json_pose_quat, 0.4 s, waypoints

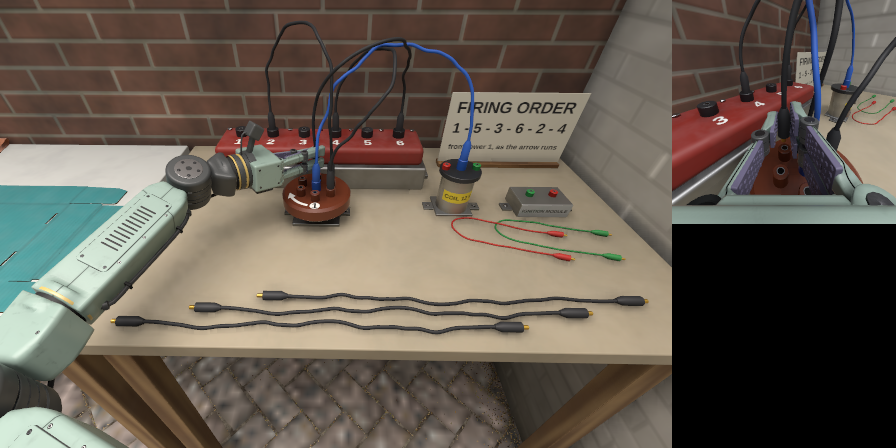R 843 87 974, 64 -76 -11, -77 -64 1, 14. Base. Camera 241 5 1301, 76 4 -64, 6 -100 0
{"arm": {"position": [0.843, 0.087, 0.974], "rotation": [0.284, 0.677, -0.313, 0.603], "gripper": 0.014}, "base": [0.000, 0.000, 0.000]}

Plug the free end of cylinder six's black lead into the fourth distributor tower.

{"arm": {"position": [0.841, 0.085, 0.955], "rotation": [0.289, 0.675, -0.311, 0.603], "gripper": 0.000}}
